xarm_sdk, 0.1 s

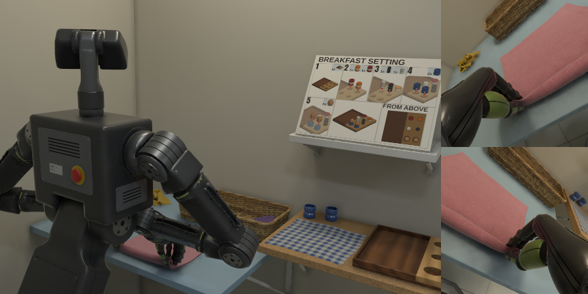R 267 -43 33, 12 1 -99, 99 1 12, 0, tips 16 37 125, 23 52 126, 5 50 127, -13 46 122, -27 49 109. L 265 182 28, 12 -1 -99, -99 1 -12, 0, tips 16 -40 126, 22 -54 127, 1 -51 126, -12 -47 121, -28 -49 109. Base. Camera -708 -872 707, 81 53 -23, 55 -83 2
right.set_servo_cartesian([267.1, -43.4, 32.6, 173.0, -0.5, 90.8])
right.set_gripper_position(0)
right.move_thumb(15.5, 36.7, 124.9)
right.move_index(22.8, 51.7, 126.1)
right.move_middle(5.3, 50.1, 126.7)
right.move_ring(-12.7, 46.4, 121.8)
right.move_little(-27.1, 49.3, 109.3)
left.set_servo_cartesian([264.9, 181.9, 28.1, -173.2, -0.3, -90.6])
left.set_gripper_position(0)
left.move_thumb(15.5, -39.9, 125.8)
left.move_index(21.7, -54.4, 126.8)
left.move_middle(1.3, -50.8, 125.7)
left.move_ring(-12.4, -46.9, 121.4)
left.move_little(-27.9, -49.2, 109.3)
base.move(0.0, 0.0, 0.0)

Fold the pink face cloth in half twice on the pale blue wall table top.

right.set_servo_cartesian([266.1, -43.5, 33.9, 173.0, -0.5, 90.8])
right.move_thumb(16.5, 49.7, 118.9)
right.move_index(20.8, 49.7, 124.1)
right.move_middle(3.3, 56.1, 125.7)
right.move_ring(-13.7, 60.4, 123.8)
right.move_little(-30.1, 61.3, 111.3)
left.set_servo_cartesian([263.8, 181.8, 29.3, -173.2, -0.2, -90.6])
left.move_thumb(16.5, -52.9, 119.8)
left.move_index(20.7, -52.4, 125.8)
left.move_middle(3.3, -54.9, 124.7)
left.move_ring(-13.4, -57.9, 122.4)
left.move_little(-29.9, -59.2, 111.3)
